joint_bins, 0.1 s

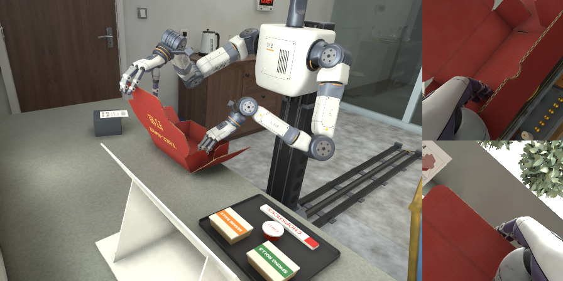R joints 61 13 -37 84 23 -76 26, 726 -62 1058, 31 8 -95, 92 20 32, 96, tips 15 -12 123, 21 104 125, 4 106 125, -13 107 122, -28 103 103. L joints 17 15 -36 116 8 -83 23, 491 53 814, 4 -1 -100, -95 32 -5, 93, tips 16 5 124, 21 -103 125, 4 -103 125, -12 -104 122, -28 -103 103. Torso joints 676. Base. Camera 1162 823 1366, -58 -69 -44, -78 62 6

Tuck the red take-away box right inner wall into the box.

129 131 130 131 131 124 126 255 128 128 128 128 128 128 128 128 128 128 128 128 128 128 128 128 128 128 128 128 128 128 244 128 128 128 128 128 128 128 128 128 128 128 128 128 128 128 128 128 128 128
